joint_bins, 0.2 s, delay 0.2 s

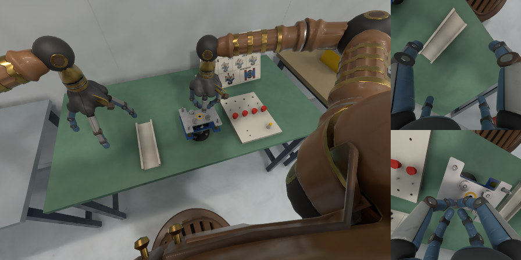R joints 57 95 -101 120 89 -78 -2, 587 -255 177, 0 0 -100, 43 90 0, 18, tips 0 -18 179, 18 0 179, 0 19 179, -19 0 179. L joints 48 89 -87 118 -90 93 -113, 593 167 245, 0 0 -100, -100 6 0, 195, tips 0 110 179, 110 0 179, 0 -110 179, -109 0 179. Torso joints 357. Camera 104 -26 769, 52 -20 -83, -35 -94 0

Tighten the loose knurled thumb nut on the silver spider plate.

128 131 128 129 129 129 56 23 128 128 128 128 128 128 128 128 128 128 128 128 128 129 129 128 130 129 128 255 128 128 128 128 128 128 128 128 128 128 128 128 125
